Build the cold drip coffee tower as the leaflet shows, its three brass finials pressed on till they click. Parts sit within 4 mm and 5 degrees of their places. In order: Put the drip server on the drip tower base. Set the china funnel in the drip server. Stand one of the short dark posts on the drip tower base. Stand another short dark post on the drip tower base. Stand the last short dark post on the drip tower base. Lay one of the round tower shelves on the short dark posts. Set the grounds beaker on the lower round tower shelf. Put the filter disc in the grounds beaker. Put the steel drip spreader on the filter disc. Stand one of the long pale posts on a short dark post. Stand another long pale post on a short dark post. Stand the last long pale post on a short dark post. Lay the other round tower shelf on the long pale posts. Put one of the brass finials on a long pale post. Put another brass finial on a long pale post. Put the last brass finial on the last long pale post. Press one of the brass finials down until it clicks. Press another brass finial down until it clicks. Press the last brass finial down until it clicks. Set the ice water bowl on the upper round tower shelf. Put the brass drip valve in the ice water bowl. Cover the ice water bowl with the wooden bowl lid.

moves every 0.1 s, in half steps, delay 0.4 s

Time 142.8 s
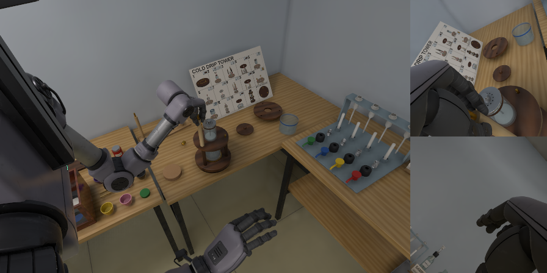C544 R515649313580549533535416541096t515488623i526605624m505606625r484606622l460602603e411644227 L478658434501600502447502415009t515466624i521442625m505441625r488457556l472460551e412653370

Lt500497499i500501499m500502499
Lt500501500i500499500m500499500
hold
Lt500501500m500499500
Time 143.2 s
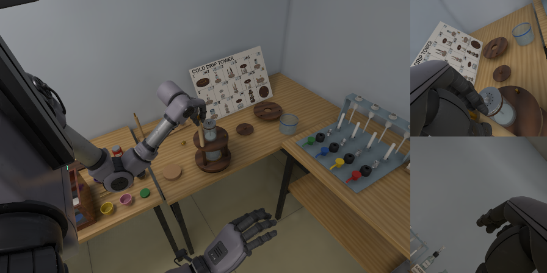C544 R515649313580549533535416541096t515488623i526605624m505606625r484606622l460602603e411644227 L478659435501600502447502415009t515466624i521442625m505441625r488457556l472460551e412654370

Li500499500m500499500
Lt500503500i500497500m500497500
Lt500505500i501493500m500494500r500501503l500501502
Li501495500m500496500r500501505l501502505
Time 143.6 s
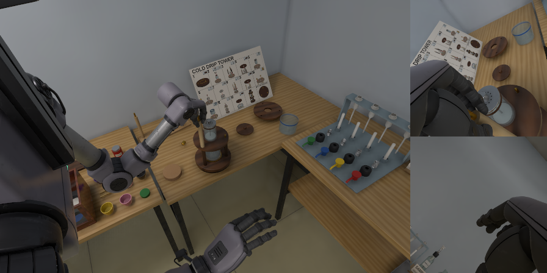C544 R515649313580549533535416541096t515488623i526605624m505606625r484606622l460602603e411644227 L478660435501600502447502415013t515468624i522440625m505439625r488457556l472460551e411654369

Lr500501505l501502506
L500496500r500501506l500501505
L500466500r500501505l500500504
L496436502t500502500i500498500m500498500r500501504
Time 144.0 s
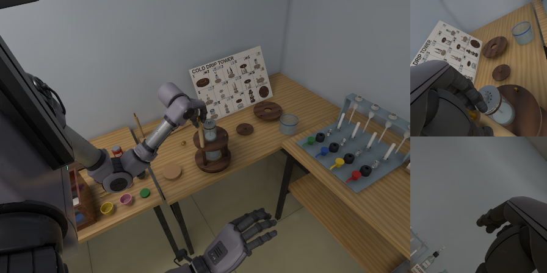C544 R515649313580549533535416541096t515488623i526605624m505606625r484606622l460602603e411644227 L478660434501600502447502415021t515471624i522435625m505435625r488458557l472461552e411654369

L483432516500490500500t500505500i501494500m500494500r500501502
L460448529500480500500t500506500
L441482541500472500500t500504500
L432512550500466500500
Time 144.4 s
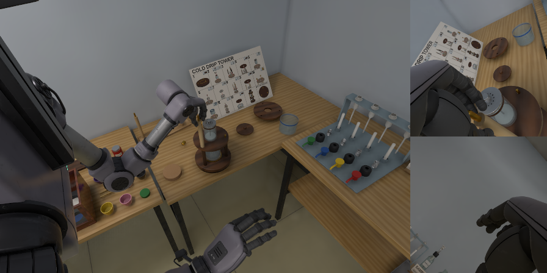C544 R514649313580549533535416541096t515488623i526605624m505606625r484606622l460602603e411644227 L478655434501600502447502415024t515473624i522434625m505434625r489459564l473462559e412653370

L426526552498462501500
L428528551498462501500
L427528554500462500500
L428526551500464500500
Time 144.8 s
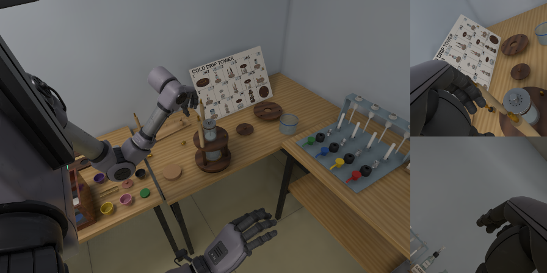C544 R515649313580549533535416541096t515488623i526605624m505606625r484606622l460602603e411644227 L469647441501600502461503408035t515478624i523428625m505428625r489460566l473462559e411652379

L428526551500464500500
L429526553500462500500
L429526553500462500500
L427526554500462500500
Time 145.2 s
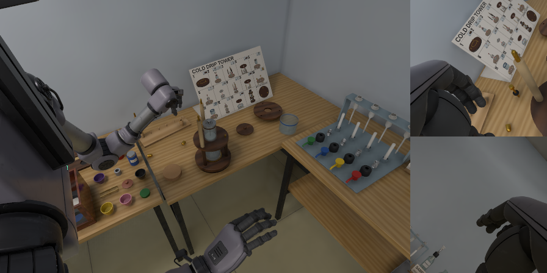C544 R515649313580549533535416541096t515488623i526605624m505606625r484606622l460602603e411644227 L453653452501600502488502401036t515479624i523428625m505428625r489460566l473462559e393652392

L426526552500462500500
L428526551498464501500
L428526551498464501500
L427526554500462500500
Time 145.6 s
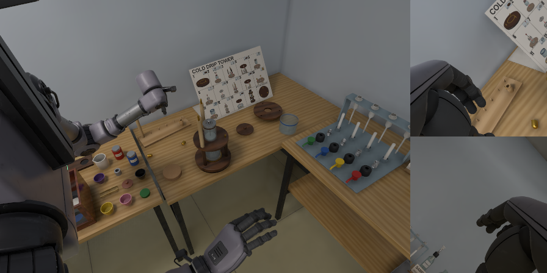C544 R515649313580549534535416541096t515488623i526605624m505606625r484606622l460602603e411644227 L437659463500600502516502401036t515479624i523428625m505428625r489460566l473462559e375645404

L429526553500462500500
L428526551500462500500
L428524551500464500500
L426526552500464500500
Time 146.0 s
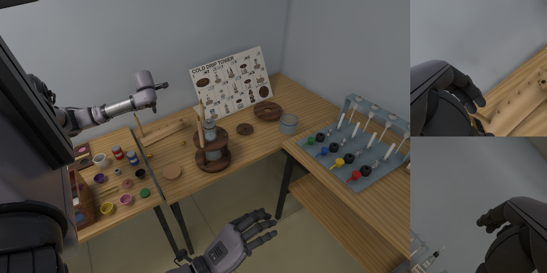C544 R515649313580549534535416541096t515488623i526605624m505606625r484606622l460602603e411644227 L421665475500600501542501409036t515479624i523428625m505428625r489460566l473462559e360633415

L429526553500464500500
L430526550500462500500
L438522545500468500500
L454516534500476500500
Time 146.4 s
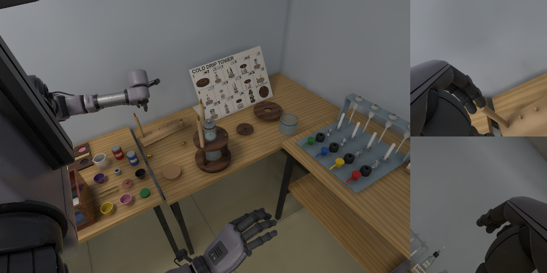C544 R515649313580549533535416541096t515488623i526605624m505606625r484606622l460602603e411644227 L406671486500600500565500424036t515479624i523428625m505428625r489460566l473462559e352620422

L473508520500486500500
L491504504
hold
hold
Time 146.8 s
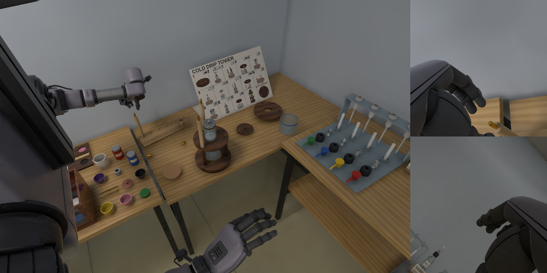C544 R515649313580549533535416541096t515488623i526605624m505606625r484606622l460602603e411644227 L392676496500600500582500443036t515479624i523428625m505428625r489460566l473462559e351616426

L503526492501500502500t500498500i500501500m500501500
L504552488t500495500i500504500m500505500
L504568488501500502500
L502566495t500499500i500500501m500501500
